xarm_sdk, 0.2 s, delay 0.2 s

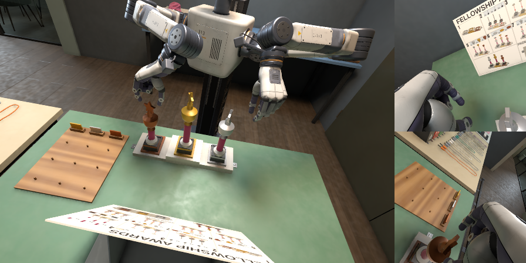R 597 7 1037, 1 1 -100, 30 -95 -1, 34, tips 17 13 124, 15 80 126, 6 44 74, -10 40 66, -21 39 59. L 507 330 1074, 3 -8 -100, -80 -60 3, 11, tips 15 -29 125, 16 -65 125, 7 -43 74, -10 -40 66, -21 -39 60. Base. Camera 1009 351 1417, -67 -26 -69, -46 88 12
right.set_servo_cartesian([597.2, 7.2, 1037.2, -179.5, -0.6, 17.7])
right.set_gripper_position(303)
right.move_thumb(17.4, 12.7, 124.3)
right.move_index(14.7, 80.2, 125.6)
right.move_middle(6.1, 43.5, 74.1)
right.move_ring(-9.6, 40.2, 66.0)
right.move_little(-21.0, 39.3, 59.5)
left.set_servo_cartesian([506.9, 329.7, 1073.8, 178.5, -4.5, -53.3])
left.set_gripper_position(95)
left.move_thumb(15.1, -28.6, 124.5)
left.move_index(15.6, -65.3, 125.3)
left.move_middle(6.7, -43.5, 73.6)
left.move_ring(-9.8, -39.9, 65.9)
left.move_little(-21.2, -38.9, 59.8)
base.move(0.0, 0.0, 0.0)

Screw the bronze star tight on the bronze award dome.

right.set_servo_cartesian([580.7, -23.8, 1076.8, -174.3, -7.7, 24.8])
right.set_gripper_position(299)
right.move_thumb(15.7, 12.8, 124.1)
right.move_index(14.8, 80.0, 125.7)
right.move_middle(6.1, 43.5, 74.0)
right.move_ring(-9.6, 40.3, 65.3)
right.move_little(-21.5, 39.4, 59.1)
left.set_servo_cartesian([506.8, 329.5, 1073.6, 178.5, -4.5, -53.3])
left.set_gripper_position(93)
left.move_thumb(15.0, -28.7, 124.8)
left.move_index(15.5, -65.2, 125.3)
left.move_middle(6.6, -43.5, 73.8)
left.move_ring(-9.8, -39.8, 65.7)
left.move_little(-21.0, -38.9, 59.8)
